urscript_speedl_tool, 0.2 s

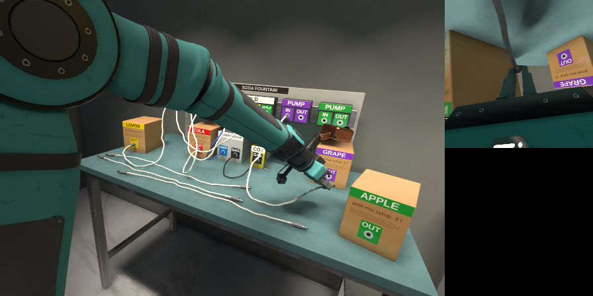R 350 313 641, 74 64 21, -27 1 96, 13. Base. Camera 1198, 2 31 95, 100 -6 0

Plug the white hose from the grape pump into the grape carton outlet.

speedl(in_tool([-0.047, 0.058, 0.079, -0.59, 0.01, -0.48]), a=5)
rq_move(254)
set_base([0.000, 0.000, 0.00])
